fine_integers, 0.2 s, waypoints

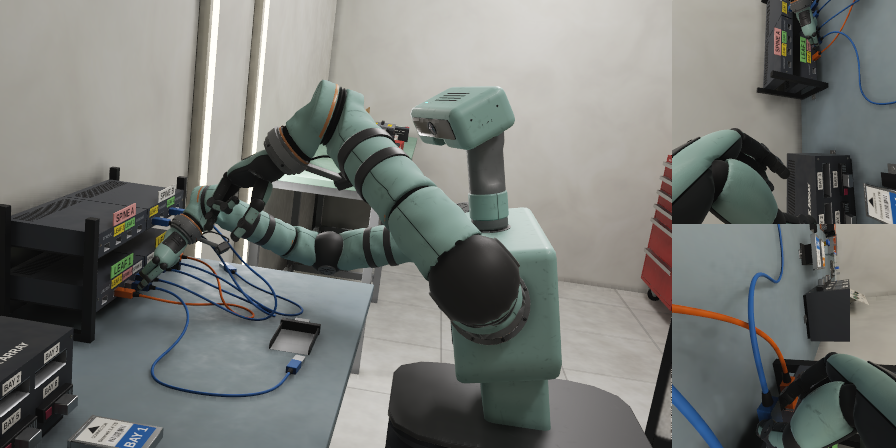R 701 -62 73, 59 0 -81, 0 100 0, 6, tips 16 27 104, 14 53 105, 6 38 53. L 446 345 315, 28 41 -87, -82 57 0, 26, tips 13 -13 104, 13 -66 106, 5 -37 63. Base. Camera 204 1256 561, 10 -97 -23, -98 -13 11
70120,-6170,7313,10,25121,-7,578,1638,2728,10394,1430,5321,10506,585,3811,5296,44559,34528,31492,-12312,23570,3309,2604,1272,-1271,10428,1295,-6603,10564,517,-3665,6279,0,0,0

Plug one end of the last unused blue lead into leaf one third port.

70474,-6261,7170,42,25116,-22,0,1502,4024,9998,1573,3826,9989,586,3820,5299,44692,34496,31440,-12313,23583,3315,2583,1284,-1256,10428,1285,-6560,10550,517,-3672,6241,4,-2,-1
